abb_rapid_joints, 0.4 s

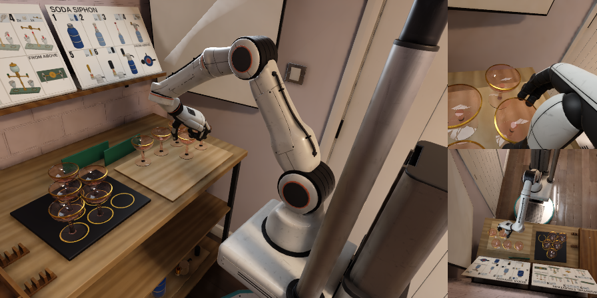R joints 1 33 92 -67 80 126, 668 -174 115, 29 -16 -94, -51 -86 -1, 89, tips 21 10 177, 34 122 178, 8 120 178, -14 57 94, -30 55 85. Torso joints 538. Base. Camera -103 612 699, 51 -70 -50, -77 -63 11
MoveAbsJ [0.7,33.2,92.3,-67.3,79.6,126.5], vmax, fine, tool0;
g_MoveTo 89.4;
Set_thumb [21.4,10.0,176.7];
Set_index [34.0,121.6,178.2];
Set_middle [8.5,119.8,178.2];
Set_ring [-13.9,57.2,94.1];
Set_little [-30.0,55.2,84.6];
Set_torso [537.7];
Set_base [0.0,0.0,0.0];

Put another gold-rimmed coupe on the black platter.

MoveAbsJ [0.8,33.2,92.3,-67.3,79.6,126.4], vmax, fine, tool0;
g_MoveTo 75.7;
Set_thumb [21.4,16.3,176.7];
Set_index [34.0,113.4,178.1];
Set_middle [8.4,111.6,178.3];
Set_ring [-13.9,57.3,93.6];
Set_little [-29.8,55.7,84.2];
